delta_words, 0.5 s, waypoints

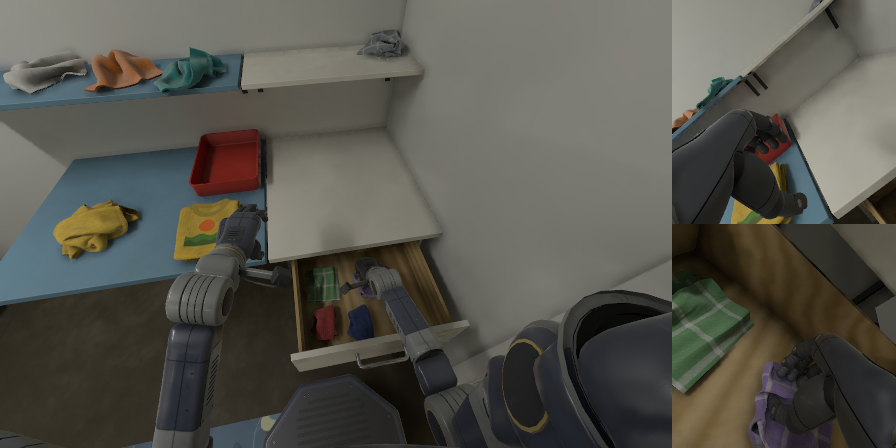R 86 818 392, 0 100 2, -22 -2 97, 28, tips 16 28 122, 21 69 124, 4 72 124, -12 71 122, -27 73 109. L -173 471 334, 0 88 47, 0 47 -88, 66, tips 15 -6 124, 21 -87 126, 4 -87 126, -13 -87 122, -27 -90 109. Base. Head -10 52. Camera 1412, 0 79 62, 100 1 0

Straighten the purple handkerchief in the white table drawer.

R left 25 down 2 away 19 tipaway 0 open 3t499497502i500500501m500498500r500494500l500494500 L right 0 close 1t500500500i500500500m500500500r500500500l500500500 B500500500
